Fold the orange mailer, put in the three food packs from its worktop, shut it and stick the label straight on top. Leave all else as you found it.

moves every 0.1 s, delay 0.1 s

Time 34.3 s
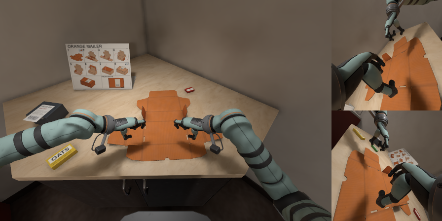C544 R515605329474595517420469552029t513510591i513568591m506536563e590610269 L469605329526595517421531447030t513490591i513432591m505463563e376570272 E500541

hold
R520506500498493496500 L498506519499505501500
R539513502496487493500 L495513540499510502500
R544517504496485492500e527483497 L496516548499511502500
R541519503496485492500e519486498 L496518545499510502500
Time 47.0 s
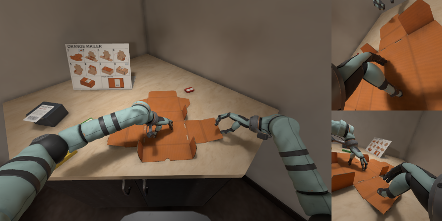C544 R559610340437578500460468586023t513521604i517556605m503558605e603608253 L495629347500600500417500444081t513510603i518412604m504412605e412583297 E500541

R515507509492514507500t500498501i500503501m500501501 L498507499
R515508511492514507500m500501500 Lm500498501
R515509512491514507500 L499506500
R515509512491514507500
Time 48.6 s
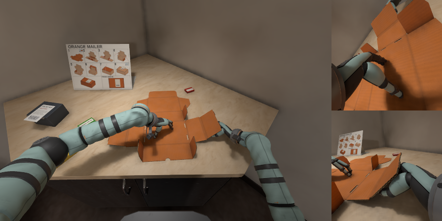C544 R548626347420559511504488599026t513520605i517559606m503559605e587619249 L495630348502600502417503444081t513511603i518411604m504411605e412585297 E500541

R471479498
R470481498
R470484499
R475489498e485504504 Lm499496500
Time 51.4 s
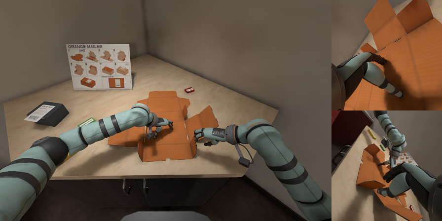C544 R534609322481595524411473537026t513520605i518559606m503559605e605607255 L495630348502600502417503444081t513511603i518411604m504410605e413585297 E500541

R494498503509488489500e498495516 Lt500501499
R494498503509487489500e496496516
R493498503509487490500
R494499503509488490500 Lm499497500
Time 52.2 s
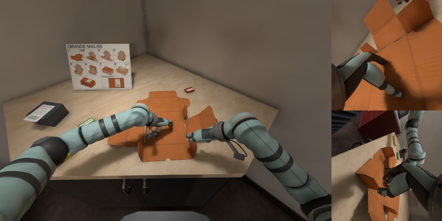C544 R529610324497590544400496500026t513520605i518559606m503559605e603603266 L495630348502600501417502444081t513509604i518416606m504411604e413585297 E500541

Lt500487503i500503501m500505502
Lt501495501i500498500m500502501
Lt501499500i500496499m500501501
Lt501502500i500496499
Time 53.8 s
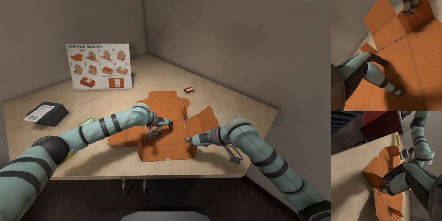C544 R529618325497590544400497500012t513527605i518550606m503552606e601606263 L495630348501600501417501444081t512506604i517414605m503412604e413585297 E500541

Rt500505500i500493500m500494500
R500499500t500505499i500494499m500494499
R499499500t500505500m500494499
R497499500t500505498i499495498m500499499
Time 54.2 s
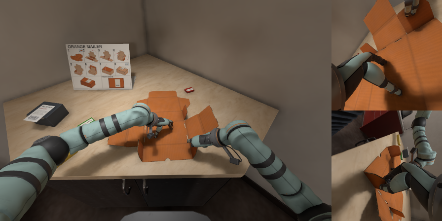C544 R529619324497590544400497500001t513531605i518544606m503545605e600608261 L495630348501600501417501444081t512506604i517414605m504412604e413585297 E500541

R496499500t501513495i499491496m500498498
R496499500t502520491i498487494m500496497
R497499500t502520491i498486494m500494497
R498499500
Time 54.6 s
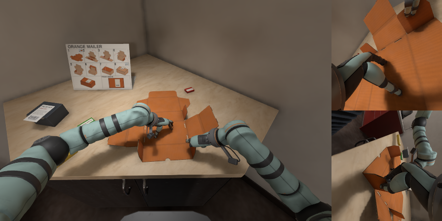C544 R528619324497590544400497500000t513533604i516543605m503545605e600608262 L495630348501600501417502444081t512507604i517414605m503412604e413585297 E500541

R499497505497500500500t503518492m501494497
R499493515493500500500
R498491522489500499500
R498493525485500499500
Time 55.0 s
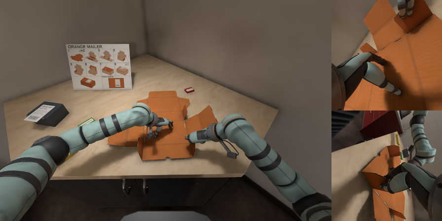C544 R527617328497593537400497500000t514533604i520543606m504544605e599606267 L495630348501600501417501444081t512507604i517414605m503412604e413585298 E500541

R498496526482500499500
R499499526482500499500
R499504526484500499500e484485528
R498509525486501499500e481490523
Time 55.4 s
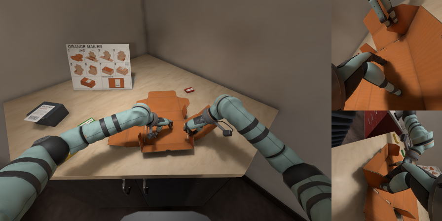C544 R527616338499599511400499500000t515533604i520543606m504544605e596596283 L495630348501600501417501444081t512507604i517414605m503411604e413585298 E500541

R498514523491501499500e481495517
R499519521497500499500
R500517515
R500510506
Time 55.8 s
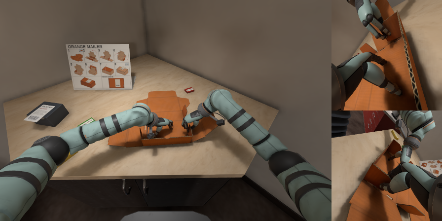C544 R526622347500600499400500500000t514533604i520543606m504544605e589593290 L495630348501600501417502444081t513507604i517414605m503411604e413585297 E500541

hold
hold
R500496495500500500500t501514494i497489495m500495497
R501491491t500505498i499496498m500498499
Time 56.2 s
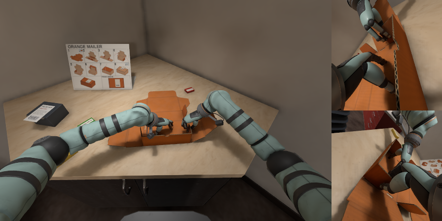C544 R526623347500600500400500501000t514533604i520543606m504544605e587593290 L495630348501600501417502444081t513507604i517414605m503411604e413585297 E500541

R501490490501500500500t500499500i500501500m500501500
R501490490i500502500m500502501
R501490490502500500500t500499500i500502500m500503500
R500489490503500500500t500498500i500502500m500503500
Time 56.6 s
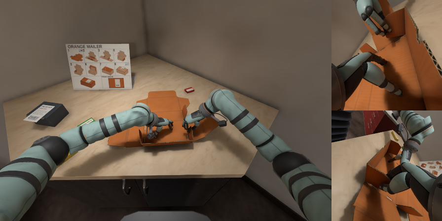C544 R526618343500600501400500501002t514531604i520545606m503546605e591592289 L495630348501600501417502444081t513507604i517414605m503411604e413585297 E500541

R500484492503500500500t500494500i500507500m500506500
R500480495503500500500t500489500i500513500m500511501
R500475503502499501500t499491500i499512500
R499474513503499501500t499495500i498508500
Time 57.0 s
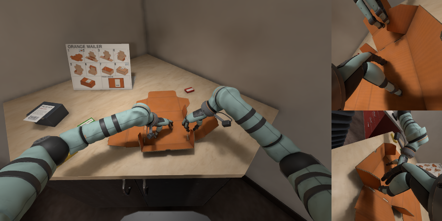C544 R526611340500600506400500501018t514523604i520554606m503554605e594591288 L495630348501600501417502444081t513507604i517414605m503411604e413585297 E500541

R499486530506500500500i498503500m500503500e486493514
R498500545508500500500e476500515
R498506551510500501500e472500515
R498508552511500501500
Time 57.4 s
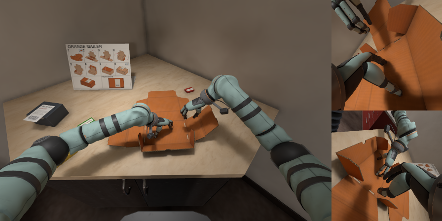C544 R526606356499599515400499500026t513520604i518559606m503559606e589587294 L495630348501600501417502444081t513507604i517414605m503411604e413585297 E500541

R499508552511501500500
R499507547511501500500 L499506498
R499504529
hold
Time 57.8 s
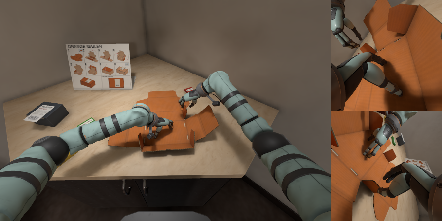C544 R525610377497596529400497500026t513520604i518559606m503559606e577584301 L495630348501600501417502444081t513507604i517414605m503411604e413585297 E500541

hold
hold
R500500500501500500500
R500501500t500503500i500496500m500497500
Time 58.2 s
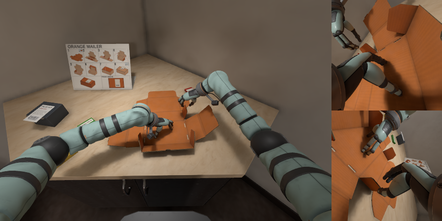C544 R525610378498595531400498500026t513520604i518559606m503559606e575583302 L495630348501600501417502444081t513507604i517414605m503411604e413585297 E500541

R500507500t500505500i500494500m500494500
R500514501500499500500t500505500i500494500
R499518502t500504500i500494500m500494500
R499517501500499500500t500504500i500494500m500494500
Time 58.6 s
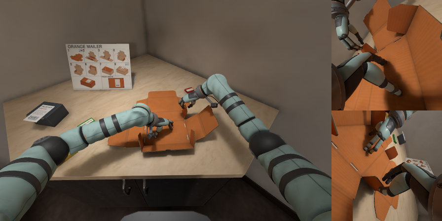C544 R525615378497595531400498499016t513525604i518553606m503553606e575584301 L495630348501600501417502444081t513507604i517414605m503411604e413585297 E500541

R500510500t500504500i500494499m500494499
Rt500504500i500493499m500494499
Rt500504500i500494500m500495500
Rt500504500m500495500
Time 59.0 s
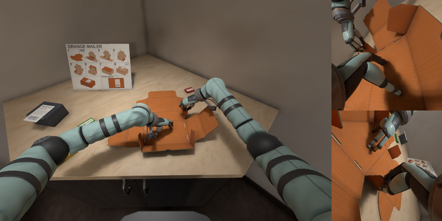C544 R525619379497595531400498498004t513529604i518545605m503546605e573586301 L495630348501600501417502444081t513507604i517414605m503411604e413585297 E500541

R499499500t500504500i500497500
R497499500t500505498i499495498m500499499
R496499500t501514494i499490495m500497497
R496499500t503522490i498486493m501494496
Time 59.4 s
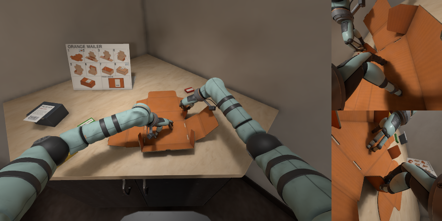C544 R524619379497595531400498498000t513531605i518543606m503544605e573586301 L495630348501600501417502444081t513507604i517414605m503411604e413585297 E500541

Rt503523489i498485492
R500498498i497485493m501493497
R501495490t502522490
R502492482
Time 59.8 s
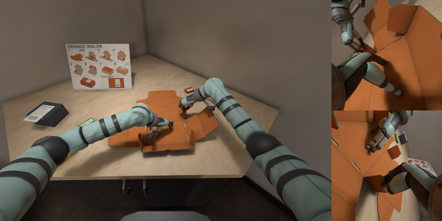C544 R524618377497595531400498499000t513533604i519542605m505543605e574586300 L496630348501600501417502444081t513507604i517414605m503411604e413585297 E500541

R502492478t503521490
R502495476
R501498475501500500500
R501502475502500500500
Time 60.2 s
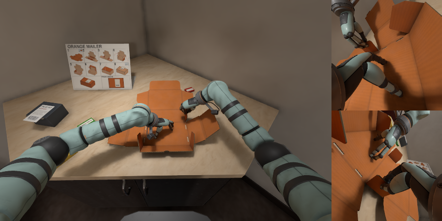C544 R525616368497595532400498499000t512532604i518542605m505543604e581592294 L496630347501600501417502445081t513510604i517415605m506411604e413585297 E500541

R501507476504499500500
R501512478505499500500
R502517480506500500500t507521490i498484492 Lt500498500i500498499
R502520484505500500500 Lt500497501i500499500m498502502
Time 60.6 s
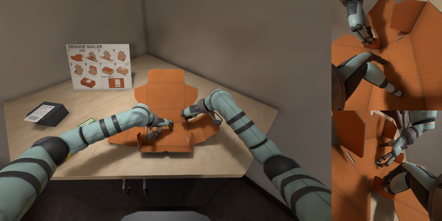C544 R525618360497592540400497498000t511533603i518542605m505543604e586597289 L496630348501600501417502445081t513509604i517414605m505410604e413585298 E500541

R501516491502500500500 Lt500497501
Lt501498501
Lt501500500i500499500m499502501
hold
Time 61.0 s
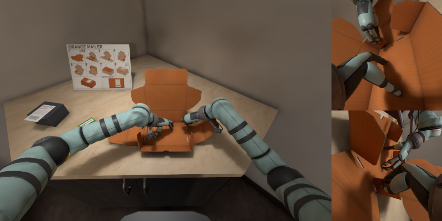C544 R525621357496590544400497499000t512533603i517542605m505543604e588602283 L496630348501600501417502445081t512508604i517413605m505410604e413585298 E500541

R501506503 Li500499500
R501507501500500500500e497506496 Lt500503499i500496499m498499500
R501509497501502500500 Lt500512495i500487494m498490495
R502510495500504500500 L498496500498501501500t502520489i500479487m498482489
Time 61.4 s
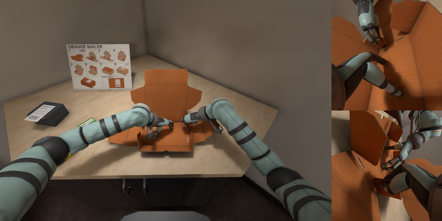C544 R525622356497589545400496500000t512533603i517542605m505543604e588604281 L496630348501600501417502445081t512511603i517410604m505408603e413585298 E500541

R502509494500504500500 L498479497498502500500t503521486i500482488m499485490
R502508492501503499500 L497467496497498497500t499513488i501487489m500489491
R501507491501503499500 L495469496496491494500t499505493i501493492
R501506492501503500500 L493472497495486492500t499501498
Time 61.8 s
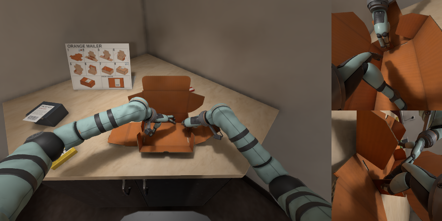C544 R526624352499589546400497504000t511533603i517542605m505543605e589606276 L494621346504600498418502443081t513531590i518392593m503391592e411581298 E500541

R501505494 L493474497495484491500
Rt508521491m499493496 L492476497495484491500
L490479498495484492500
L490484498495484492500
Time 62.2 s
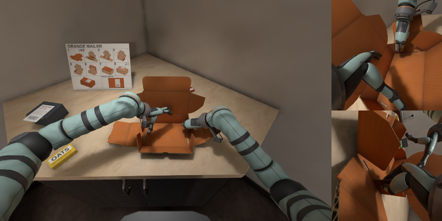C544 R526625351499588548400496506000t510533603i517542605m504544605e589607274 L491610345519598493435507424081t513531589i518390589m503390591e404578296 E500541

L491491497495485492500
Rt509521490m501494497 L491495498495485492500
L491497498495484491500
L491498497495484491500
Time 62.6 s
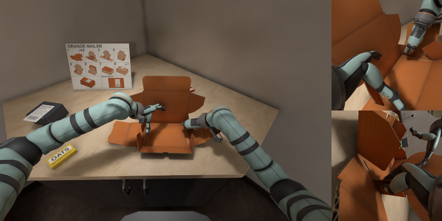C544 R526625351499588547400496506000t511533603i517542605m503544604e589607274 L487607344533594492456508411081t513531589i518390589m504390591e399579292 E500541

R501504498 L490499497494484492500m499499500
L489500497495484492500
L489500497495485492500e494513487
L490500496495485492500e495513487
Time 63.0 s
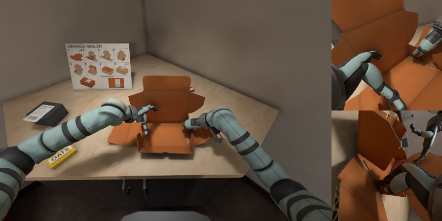C544 R526625351499588547400496506000t511533603i517542605m503544604e589607274 L483606343547588495480504402081t513531589i518390589m503389591e395583287 E500541

L490500496495484492500
Rt510521491 L490500497495484492500
L490501496495485492500
L490501496495485492500
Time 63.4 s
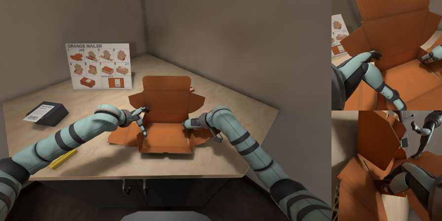C544 R526625351499588547400496506000t511533603i517542605m503544604e589607274 L479607342558581500504497400081t513531589i518390589m503389591e393588281 E500541

L490500496495484492500
L490500496495484492500
L490500496495484492500
L493500497496488494500
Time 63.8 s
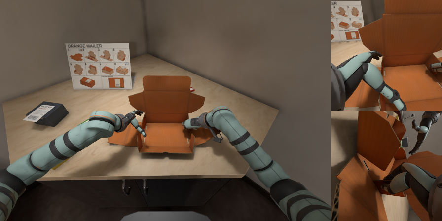C544 R526625351499588547400496506000t511533603i517542605m503544604e589607274 L474607341567573510527487405081t513531589i518390589m503389591e391592276 E500541

hold
hold
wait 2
Rt511521490
L501499498
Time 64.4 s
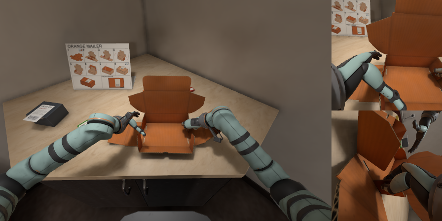C544 R526625351500588547400496506000t511533603i517542605m503544604e589607274 L473607341569571513534484407081t513531589i518390589m503389591e391594274 E500541

hold
hold
L500500498
L501507496500501500500
L504514494500502500500
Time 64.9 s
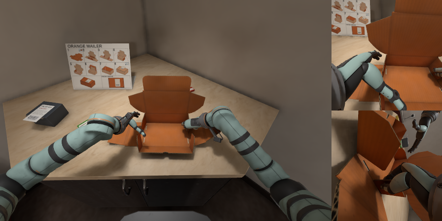C544 R526625351500588547400496506000t512533603i517542605m503544604e589607274 L473608341569571513534484407081t513531589i518390589m503389591e391594273 E500541

L512510495
L519503498
L515502499
L506505499
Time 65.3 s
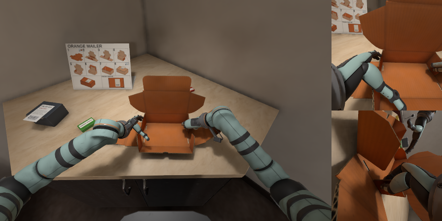C544 R526625351500588547400496506000t512533604i517542605m503544604e589607274 L478612339569571512532484407081t513531589i518390589m503389591e395598273 E500541

L502506500
L501506502m502503502
Li498500500
Lm502504503
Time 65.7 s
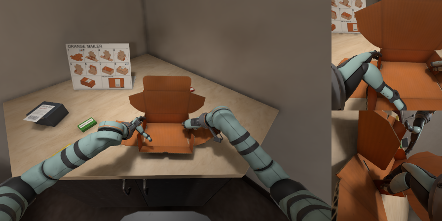C544 R526625351500588547400496506000t512533604i517542605m503544604e589607275 L479614340569571512533485407081t513531589i521391590m502387589e396599273 E500541

L501501500i496499500
Li495498500m502505503
Rt507516493i500488494m500496498 Li494498499
R501503499t503506498i500496498m500499499 L501502500m503505503
R501502499t500499500i501500500m500501500 L501503500i493498498m503506503
